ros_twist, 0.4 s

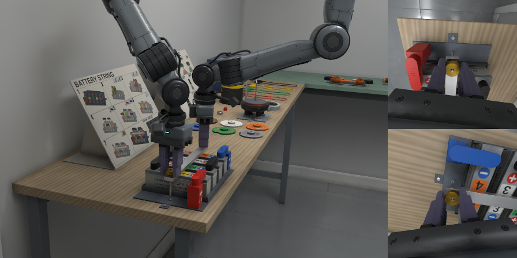R -66 118 91, 0 0 -100, -93 -36 0, 26. L -323 118 90, 0 0 -100, 13 99 0, 26. Base. Camera -1300 -291 516, 90 32 -29, 35 -94 3

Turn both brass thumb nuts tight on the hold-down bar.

right_twist: {linear: {x: 0.001, y: 0.000, z: 0.000}, angular: {x: 0.01, y: 0.01, z: -2.25}}
right_gripper: {position: 0.013}
left_twist: {linear: {x: 0.000, y: 0.001, z: 0.000}, angular: {x: 0.01, y: 0.01, z: -2.24}}
left_gripper: {position: 0.013}
cmd_vel: {linear: {x: 0.000, y: 0.000}, angular: {z: 0.000}}
